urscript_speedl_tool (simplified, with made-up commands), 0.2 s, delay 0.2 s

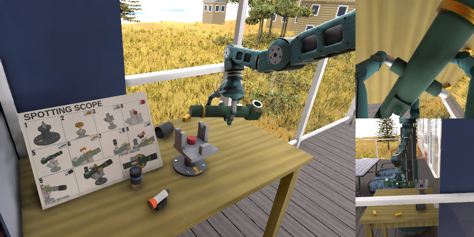R 215 421 892, -11 98 19, -20 -21 96, 112, tips 0 -62 156, 57 33 152, -57 33 152. Base. Camera 589, 2 46 89, 100 -4 0

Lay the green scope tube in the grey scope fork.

speedl(in_tool([0.104, -0.017, -0.056, 0.14, -0.02, 0.70]), a=5)
rq_move(88)
set_thumb([0.000, 0.000, 0.000])
set_index([0.000, 0.000, 0.000])
set_middle([0.000, 0.000, 0.000])
set_base([0.000, 0.000, 0.00])
